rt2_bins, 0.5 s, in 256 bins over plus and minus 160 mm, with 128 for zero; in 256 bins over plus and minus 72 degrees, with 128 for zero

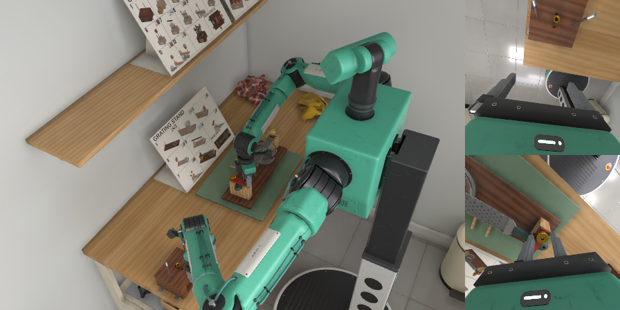R 470 -51 134, 0 0 -100, -73 68 0, 35. L 379 406 201, -1 0 -100, 1 -100 0, 110. Base. Camera -179 1010 1483, 40 -60 -69, -86 -51 -6

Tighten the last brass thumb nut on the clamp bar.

0 128 128 128 129 128 129 203 128 128 128 128 128 128 0 128 128 128
